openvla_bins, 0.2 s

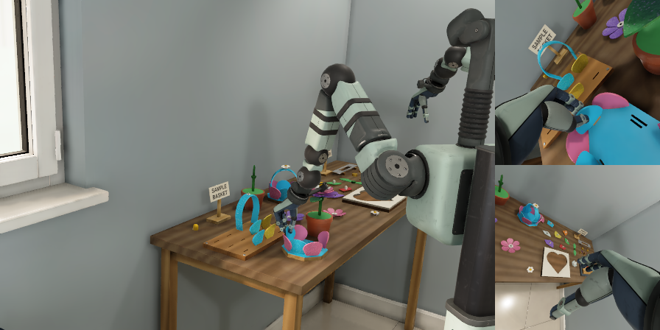R 580 -161 1826, -5 97 24, -28 -25 93, 81, tips 13 -10 103, 18 89 104, 3 90 105, -11 90 102. L 125 200 1659, 10 98 20, 80 4 -60, 0, tips 12 -33 104, 19 -45 105, 5 -43 106, -9 -36 47. Base. Camera 653, 5 -97 -24

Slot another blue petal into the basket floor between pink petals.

128 128 128 128 128 128 255 128 128 128 128 128 128 128 128 128 128 128 128 128 132 129 128 128 128 0 128 128 128 128 128 128 128 129 128 128 128 128 128 128 128
